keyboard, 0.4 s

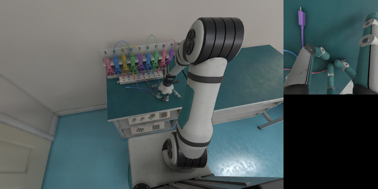R 167 747 493, 0 100 0, -43 0 -90, 21, tips 0 -19 133, 113 -37 129, 10 14 132, -11 15 133, -113 -36 129. Base. Head -10 56. Camera 756, 0 83 56, 100 0 0

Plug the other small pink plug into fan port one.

> d1 f2 middle 0 0 1
